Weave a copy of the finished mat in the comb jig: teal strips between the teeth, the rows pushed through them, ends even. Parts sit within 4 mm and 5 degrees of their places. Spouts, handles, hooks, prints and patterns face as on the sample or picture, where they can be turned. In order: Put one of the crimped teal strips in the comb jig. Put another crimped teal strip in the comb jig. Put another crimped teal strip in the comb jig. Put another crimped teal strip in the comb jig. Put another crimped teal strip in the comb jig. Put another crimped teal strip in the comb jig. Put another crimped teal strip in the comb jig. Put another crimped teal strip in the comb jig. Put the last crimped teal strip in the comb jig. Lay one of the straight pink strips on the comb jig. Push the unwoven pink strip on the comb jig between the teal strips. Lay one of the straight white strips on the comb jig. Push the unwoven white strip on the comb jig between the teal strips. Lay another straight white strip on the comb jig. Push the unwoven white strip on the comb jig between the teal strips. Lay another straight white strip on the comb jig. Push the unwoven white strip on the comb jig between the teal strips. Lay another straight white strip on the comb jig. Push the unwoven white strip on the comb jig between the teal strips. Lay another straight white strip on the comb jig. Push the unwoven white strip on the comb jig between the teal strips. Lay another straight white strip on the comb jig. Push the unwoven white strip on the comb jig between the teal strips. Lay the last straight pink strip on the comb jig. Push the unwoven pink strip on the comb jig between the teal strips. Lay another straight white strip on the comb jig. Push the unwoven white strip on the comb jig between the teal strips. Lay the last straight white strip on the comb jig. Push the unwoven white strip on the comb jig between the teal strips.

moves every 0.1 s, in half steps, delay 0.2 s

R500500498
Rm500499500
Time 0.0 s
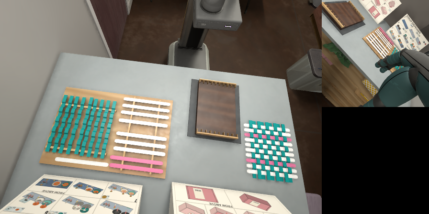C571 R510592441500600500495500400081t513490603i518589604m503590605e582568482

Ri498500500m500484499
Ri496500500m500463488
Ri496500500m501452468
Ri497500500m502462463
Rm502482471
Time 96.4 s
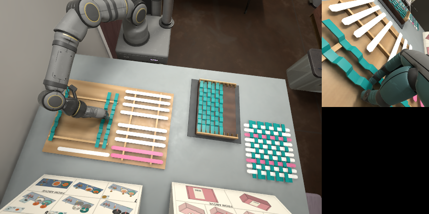C571 R445665296500600500599500487006t513525605i513549606m505537562e438602370

R500474500
R500466500
R500464500
R500470500
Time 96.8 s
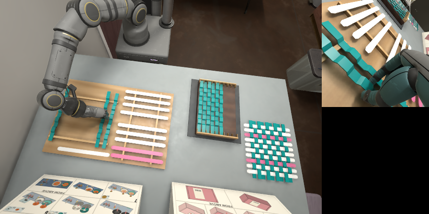C571 R445664296500600500599500487006t513525605i513549606m505537560e439602370

R500480500500500498500
hold
hold
hold
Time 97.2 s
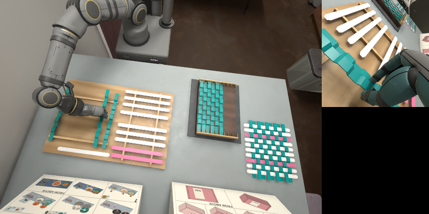C571 R445659296500600500599500487006t513525604i513549606m505537560e439600371

hold
R502488500
R510476501
R536462503500500502500
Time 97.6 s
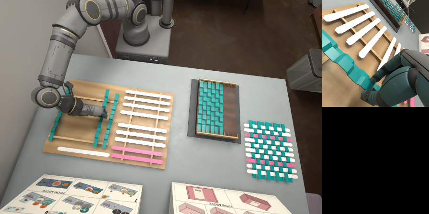C571 R445658296501600500599499487006t513525604i513549606m505537560e439601371

R568456507
R607460508501500502500
R637468512501500504500
R660480513
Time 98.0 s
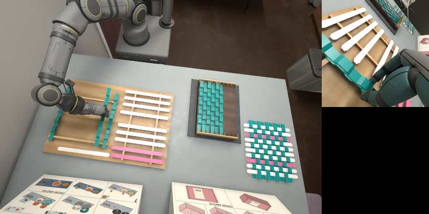C571 R449654296500600500599500487006t513525604i513549606m505537560e441597372

R669490516501500504500
R674496515
R672498514501502504500
R672500514
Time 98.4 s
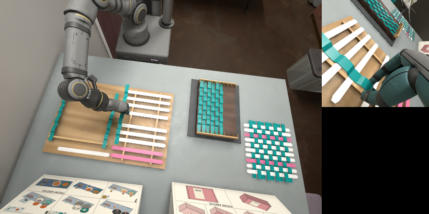C571 R468650298498600500599502487006t513525604i513549606m505537560e449588375

R672498514501500504500
R674500515501500504500
R674498515
R674498515499500504500
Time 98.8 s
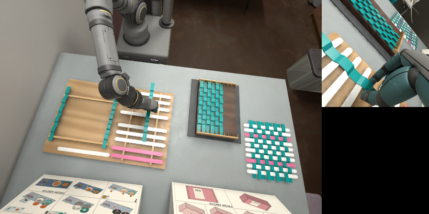C571 R498650301496600501599504486006t513525604i513549606m505537560e458584375

R672498514499500504500
R671500516
R674500515500500502500
R674500515501502502500
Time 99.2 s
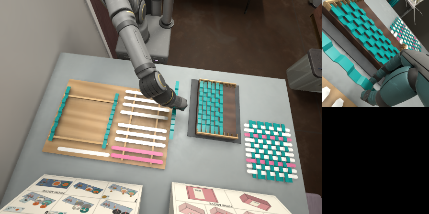C571 R525650303493600501599507486006t513525604i513549606m505537560e469585372

R674500515501502504500
R672504514
R667510515499500504500
R649522513
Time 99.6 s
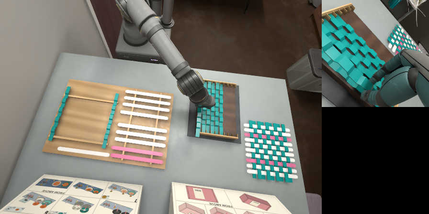C571 R552650306491600502599509486006t513525604i513549606m505537560e483590368

R625532513500500502500
R586538509500500502500
R550536506
R522524502
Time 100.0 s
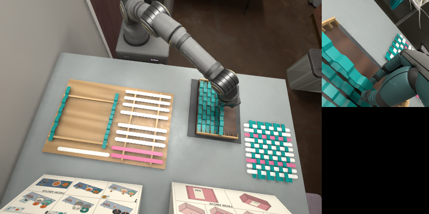C571 R576653308489599502598512486006t513525604i513549606m505537560e502603365

hold
hold
hold
hold
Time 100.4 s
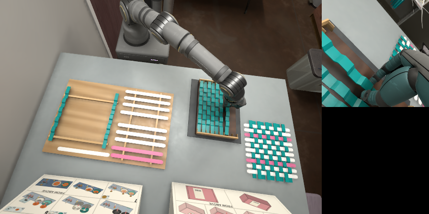C571 R582657309488599502598512486006t513525604i513549606m505537560e508610365

hold
hold
R496498501
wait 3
R498498500
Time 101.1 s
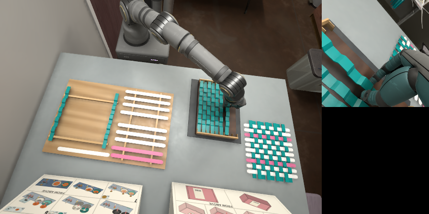C571 R582658309488599502598512486006t513525604i513549606m505537560e508610365

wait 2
R498504500
R496510499500500502500
R496516499
R496520499
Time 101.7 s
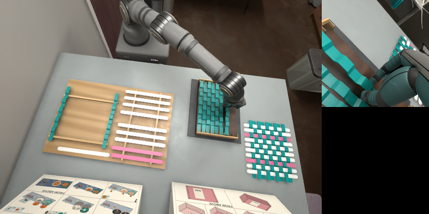C571 R582658309488599502598512486006t513525604i513549606m505537560e508610365

R498520500
R498520501
hold
hold
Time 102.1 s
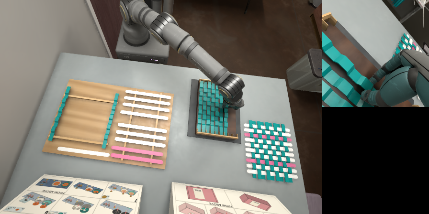C571 R582661309487599502598513486006t513525604i513549606m505537560e508610365

R498502500
hold
hold
hold
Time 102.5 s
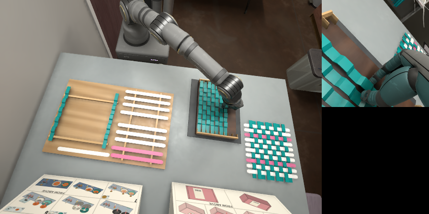C571 R582662309487599502598513486005t513525604i513549605m505537560e507610365

Rt501502500i500499500
Rt500501500i500500499
Rt500499500i500501500
Rt500499500i500502500
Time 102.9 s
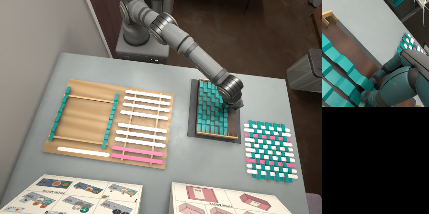C571 R582662309487599502598513486006t513524605i513548605m505537560e507610365

Rt500498500i500503501
Rt500497500i500504501
Rt500496499i499505500
Ri499506500
Rt500500499i499507500
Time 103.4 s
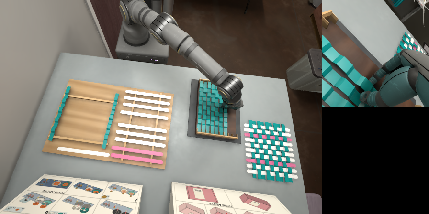C571 R582662309487599502598513486008t513522605i514549605m505537560e507610365

Rt500502500i499507501
R498498500i499507501
R498490500
R496478501500502500500i499506501
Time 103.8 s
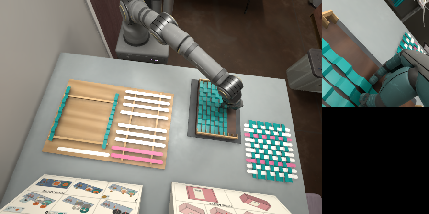C571 R582662309487599502598513486012t513520604i513552604m505537560e507611365

R484462500498508500500
R465452499496516499500i500501500m500500501
R428454498494534499500i500499500
R391462497494550499500m500500502
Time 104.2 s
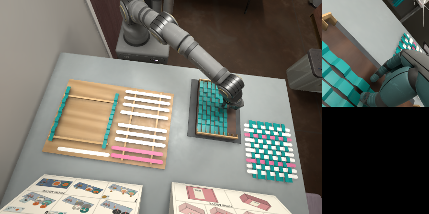C571 R582660309487599502598513485013t513522604i512558605m505537560e507609365

R358474497492566498500
R338484498492576498500i500499500
R327494500492582498500
R323498499492584498500
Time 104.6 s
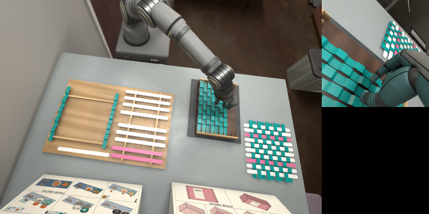C571 R569654308488599501592511463013t513522604i513557605m505536562e495592370

R321500498492584498500
R323500499492584500500
R323500499492584498500
R325500497494584499500
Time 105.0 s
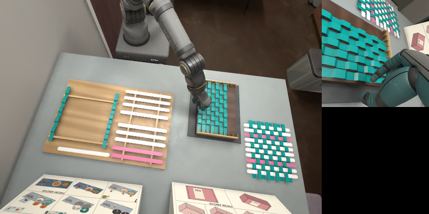C571 R546653307490600501572508431012t513522604i513557605m505536562e485577385

R325500497494584499500
R325502497494584499500
R325500497494584499500
R325500497494584500500
